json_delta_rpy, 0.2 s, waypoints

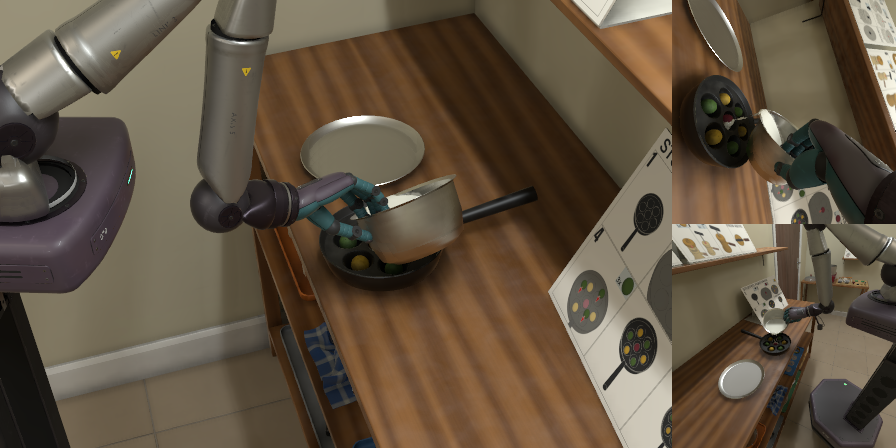R 449 179 132, 67 -2 -74, 40 85 34, 0, tips 16 41 124, 22 54 125, 3 54 124, -12 58 122, -27 68 109. Camera 619 -1037 1120, -14 77 -62, 99 12 -7

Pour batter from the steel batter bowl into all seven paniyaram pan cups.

{"arm": {"position": {"x": 0.2, "y": -1.2, "z": 1.1}, "rotation": {"roll": 1.2, "pitch": 0.3, "yaw": 0.2}, "thumb": {"thumb_x": -0.8, "thumb_y": 31.4, "thumb_z": -16.7}, "index": {"index_x": -2.4, "index_y": -19.9, "index_z": -9.4}, "middle": {"middle_x": 0.7, "middle_y": -6.4, "middle_z": -3.4}, "ring": {"ring_x": 0.8, "ring_y": -4.6, "ring_z": -1.9}, "little": {"little_x": 0.4, "little_y": -4.0, "little_z": 0.0}}}
